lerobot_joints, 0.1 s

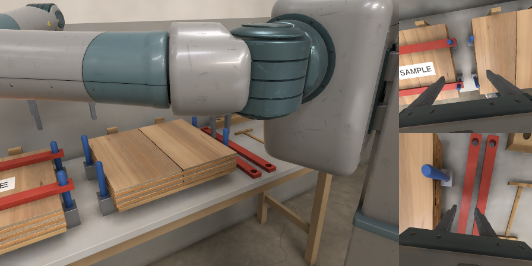R joints 75 57 -89 123 -104 84 -89, 486 -283 85, 0 0 -100, -40 -92 0, 54. L joints 92 39 -83 92 -88 99 32, 653 236 267, 0 0 -100, -37 -93 0, 128. Torso joints 681. Base. Camera -85 579 524, 57 -72 -39, -79 -61 -2
{"right_j1.pos": 74.5, "right_j2.pos": 56.6, "right_j3.pos": -89.4, "right_j4.pos": 123.4, "right_j5.pos": -104.3, "right_j6.pos": 84.4, "right_j7.pos": -89.0, "right_grip.pos": 42, "left_j1.pos": 92.3, "left_j2.pos": 38.9, "left_j3.pos": -82.5, "left_j4.pos": 91.9, "left_j5.pos": -88.0, "left_j6.pos": 98.8, "left_j7.pos": 31.5, "left_grip.pos": 100, "t1.pos": 680.7, "forward.pos": 0.0, "left.pos": 0.0, "turn_left.pos": 0.0}

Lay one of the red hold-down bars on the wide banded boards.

{"right_j1.pos": 69.7, "right_j2.pos": 55.5, "right_j3.pos": -91.2, "right_j4.pos": 121.1, "right_j5.pos": -109.7, "right_j6.pos": 80.8, "right_j7.pos": -88.6, "right_grip.pos": 42, "left_j1.pos": 92.3, "left_j2.pos": 38.9, "left_j3.pos": -82.5, "left_j4.pos": 91.9, "left_j5.pos": -87.9, "left_j6.pos": 98.8, "left_j7.pos": 31.5, "left_grip.pos": 100, "t1.pos": 680.8, "forward.pos": 0.0, "left.pos": -0.1, "turn_left.pos": 0.0}
